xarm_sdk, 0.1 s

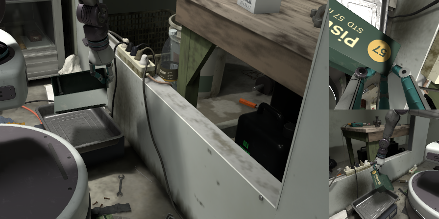R 421 263 302, 22 16 -96, 92 -35 15, 0, tips 0 -9 124, 4 2 122, -4 2 121. Camera 32 -799 840, 43 76 -49, 88 -46 5
arm.set_servo_cartesian([421.1, 263.2, 302.0, 170.9, -12.9, 71.3])
arm.set_gripper_position(0)
arm.move_thumb(0.0, -8.7, 123.7)
arm.move_index(4.3, 2.5, 122.0)
arm.move_middle(-3.7, 2.1, 120.9)

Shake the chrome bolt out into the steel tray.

arm.set_servo_cartesian([419.0, 279.7, 280.6, 172.7, -20.5, 57.8])
arm.set_gripper_position(196)
arm.move_thumb(0.0, 16.5, 106.5)
arm.move_index(-19.9, -12.0, 98.6)
arm.move_middle(19.4, -10.8, 100.7)
